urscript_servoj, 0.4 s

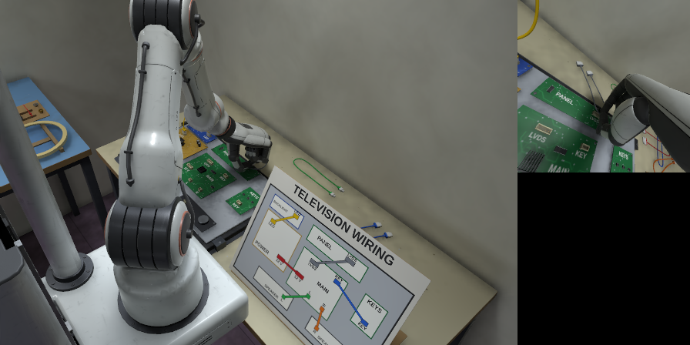R joints -46 38 114 108 -36 -50, 524 332 42, -1 -10 -99, 100 -6 0, 0, tips 25 58 155, 26 74 157, 10 64 90, -14 60 80, -31 59 73. Torso joints 585. Base. Camera -111 -494 967, 47 58 -67, 78 -63 0
servoj([-0.8026, 0.6677, 1.9851, 1.8894, -0.6250, -0.8768])
rq_move(255)
set_thumb([0.025, 0.058, 0.155])
set_index([0.026, 0.074, 0.157])
set_middle([0.010, 0.064, 0.090])
set_ring([-0.014, 0.060, 0.080])
set_little([-0.031, 0.059, 0.073])
set_torso([0.585])
set_base([0.000, 0.000, 0.0000])

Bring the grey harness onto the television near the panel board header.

servoj([-0.8032, 0.6545, 1.9845, 1.9035, -0.6339, -0.8746])
rq_move(214)
set_thumb([0.024, 0.037, 0.155])
set_index([0.024, 0.096, 0.156])
set_middle([0.009, 0.062, 0.100])
set_ring([-0.014, 0.057, 0.092])
set_little([-0.030, 0.057, 0.079])
set_base([0.000, 0.000, -0.0001])
